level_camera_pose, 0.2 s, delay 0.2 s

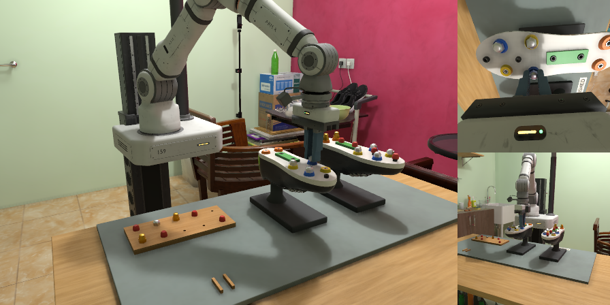R 198 262 802, 0 100 1, -48 -1 88, 14. Base. Camera 445, -1 30 95, 100 2 0
R550565451500600501452499588014 B500500500

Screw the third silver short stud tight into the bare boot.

R550566451500600501536499593000
